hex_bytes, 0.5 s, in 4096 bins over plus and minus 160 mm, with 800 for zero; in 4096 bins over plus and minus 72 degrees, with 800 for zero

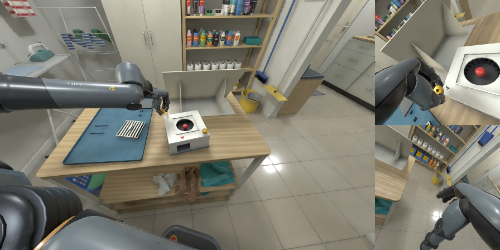R 488 139 133, 0 100 1, 25 -1 97, 96, tips 17 -13 122, 29 106 123, 6 107 125, -18 107 121. L -115 364 455, 0 100 0, -44 0 -90, 15, tips 16 -30 123, 25 -62 125, 6 -62 124, -13 -42 57. Base. Head 15 45. Camera 510, 0 71 70, 100 0 0

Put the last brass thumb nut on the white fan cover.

8008008008008008000008008008008008008008008008008008008008557338867F880C74CFF7800800800800800800800800800800800800800800800800800
